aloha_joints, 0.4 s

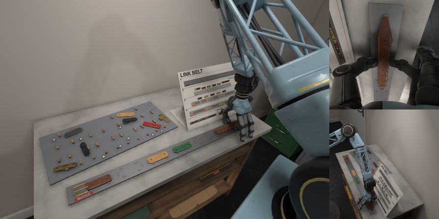R joints 21 58 -40 109 57 39 96, 429 -476 22, -5 2 -100, -98 21 6, 24, tips 0 -26 158, 30 95 176, 0 21 161, -30 95 176. Torso joints 550. Camera 161 298 633, 57 -57 -59, -67 -74 6
[0.360, 1.007, -0.699, 1.908, 0.991, 0.680, 1.669, 0.16, 0.000, -0.026, 0.158, 0.030, 0.095, 0.176, 0.000, 0.021, 0.161, -0.030, 0.095, 0.176, 0.550]

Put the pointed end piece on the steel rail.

[0.368, 1.019, -0.690, 1.901, 0.994, 0.681, 1.667, 0.06, 0.000, -0.021, 0.156, 0.030, 0.095, 0.176, 0.000, 0.013, 0.157, -0.030, 0.095, 0.176, 0.550]
